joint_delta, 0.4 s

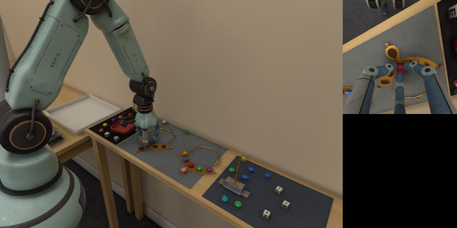R joints -16 23 127 -6 21 -38, 360 105 19, 3 0 -100, 51 86 1, 15, tips 0 -15 146, 14 9 146, -13 8 147. Torso joints 286. Camera 93 -640 608, 39 77 -50, 89 -45 0

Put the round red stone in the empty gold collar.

R500506500498494502499t500499500i501501500m499500500
